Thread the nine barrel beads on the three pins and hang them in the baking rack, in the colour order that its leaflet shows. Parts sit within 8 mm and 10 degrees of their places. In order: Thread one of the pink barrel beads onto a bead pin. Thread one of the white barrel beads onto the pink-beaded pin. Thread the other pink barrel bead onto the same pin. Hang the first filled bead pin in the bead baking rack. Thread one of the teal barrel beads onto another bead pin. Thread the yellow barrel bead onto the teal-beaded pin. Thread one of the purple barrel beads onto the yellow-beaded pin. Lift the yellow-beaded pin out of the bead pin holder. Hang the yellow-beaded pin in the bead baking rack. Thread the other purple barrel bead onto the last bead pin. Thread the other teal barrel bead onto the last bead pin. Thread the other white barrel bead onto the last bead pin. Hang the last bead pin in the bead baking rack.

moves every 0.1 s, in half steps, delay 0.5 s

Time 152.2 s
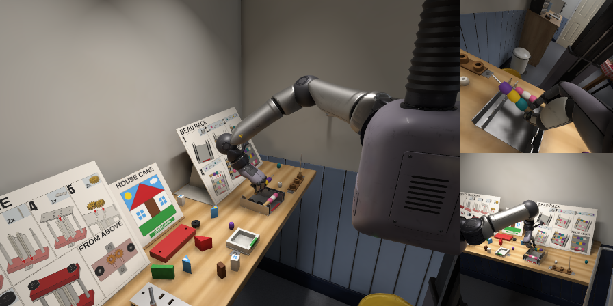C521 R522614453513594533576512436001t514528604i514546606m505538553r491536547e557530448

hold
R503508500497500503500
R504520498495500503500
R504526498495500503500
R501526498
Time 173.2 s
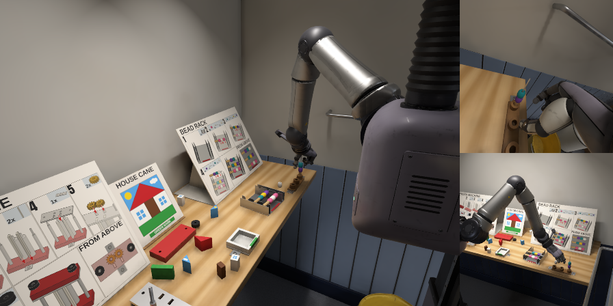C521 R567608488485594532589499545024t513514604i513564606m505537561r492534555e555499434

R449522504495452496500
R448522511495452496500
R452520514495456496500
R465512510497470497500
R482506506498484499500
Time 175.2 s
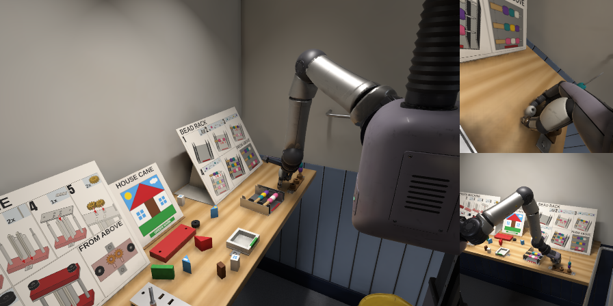C521 R547626485476597510540500592010t513522604i513553606m506536562r492534555e556513442

Rr500500497
Rt501512497i502489496m500500497
R500484497t501506499i501494498r500500498
R501462498t501505499i501495499m500500497r500500498
R512434505500502500500r500500498
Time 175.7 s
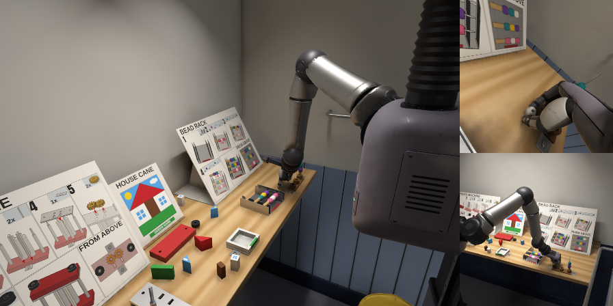C521 R547626485476597510540500592007t512523604i513548605m506537561r492534554e556513442

R528412516500506500500r500501498
R548400527500510500500
R564396536500514500500
R573398541500518500500
R578404545500520500500
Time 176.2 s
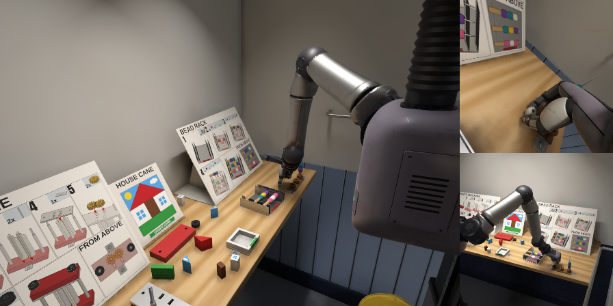C521 R548624485476597510540500592007t513523604i513549606m506537557r492534551e557511442

R576422543500518500500
R570446541500514500500
R555470531
R534486518
R515494507501502498500
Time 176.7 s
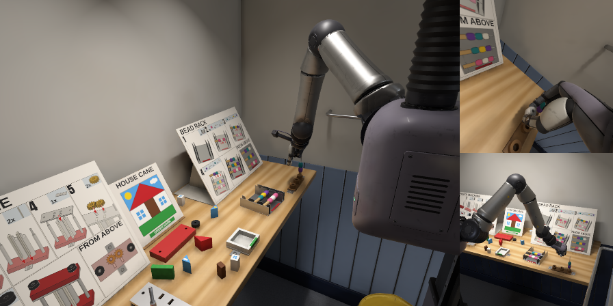C521 R559603492477597512547500588007t513524604i514549606m506537556r492535549e562496434

hold
hold
hold
R499502502
R499506504
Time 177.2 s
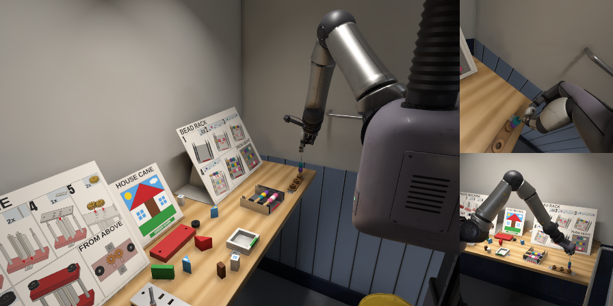C521 R571594499478597514554500584007t513524604i514549606m506537556r492535549e566491431

R497512503
R499516502
R498520499
R498526499
R500538497
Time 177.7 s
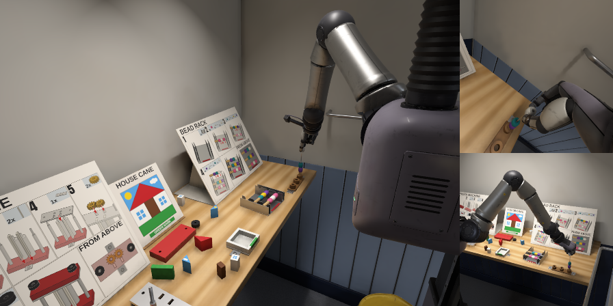C521 R571594500479597514554500584007t513524604i514549606m506537556r492535549e566491431

R498548499
R500544497
R498534499
hold
Rt502506499
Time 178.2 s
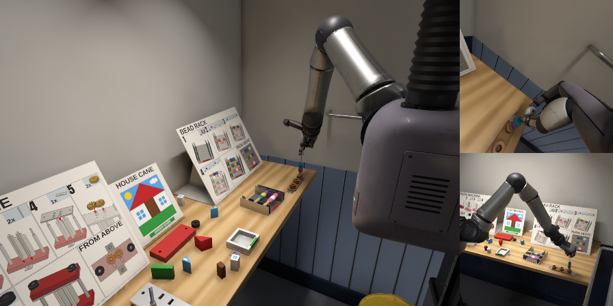C521 R571599500479597514554500584007t513524604i514549606m506537556r492535549e566493434

R500500497
hold
hold
R500500497t500503499i500497499
Rt499500500i500499500
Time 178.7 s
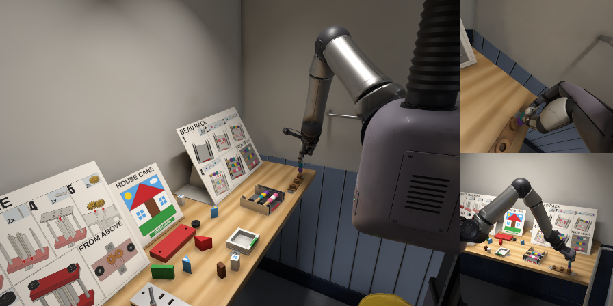C521 R571606500479597514554500584007t513524604i514549606m506537556r492535549e568499439

Rt500498500i500502500
R500498500t500497500i500503500
Rt500496500i500504500
R501498498500502503500t500493500i500511500m500500502r500500502
R504504495508502512500i499511499r500499504
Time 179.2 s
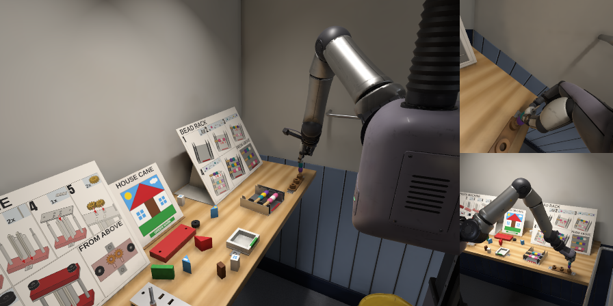C521 R571607500479597514554500584007t514523604i513549606m506537556r492535549e568499439

R506512492518504523500t499498500r500499504
R509518489524506531500i499503499m500500504r500499503
R508522488526506535500m500500504r500500502
R506522487527506536500e596546523
R505522488527504536500m500500502r500500501e568550521
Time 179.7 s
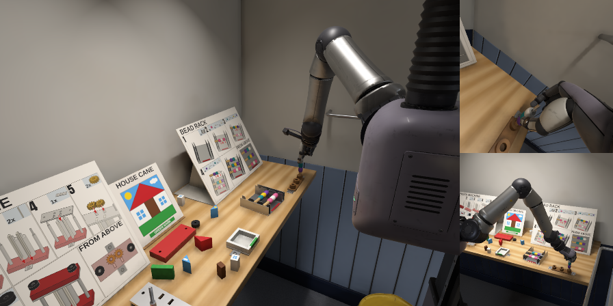C521 R571607500478596515555500584017t513517604i513557606m506537557r492535551e568499439

R505522488527504536500e549552520
R505522488527504536500e539556519
R506524490527506536500e530560520
R508524488527506536500e523564519
R506524490527506536500e521568518
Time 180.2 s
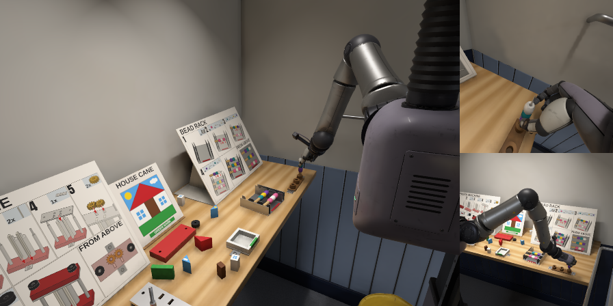C521 R572610499459586531558498581021t513516604i512562605m506536561r492534555e590504444

R506524490527506536500e524570515
R505522491527506536500e527576512
R504520493526506535500
R500526497519504527500
R496532502513502516500
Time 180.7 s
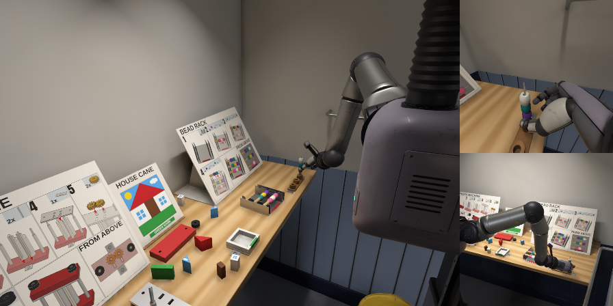C521 R573614498442567546561498579021t513516604i512562605m506536562r492534555e598516448

R495524503506502508500
R496514502
R497504500502500501500
hold
hold
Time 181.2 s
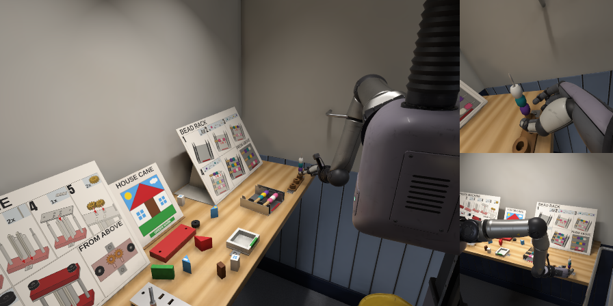C521 R573619497430540559565500576021t513516604i512562605m506536562r492534555e604531450

hold
R496500502t500505500i500496500
R492500504
R492500504t500505500i500496500
Rt500504500i500496500
Rt500504500i500496500
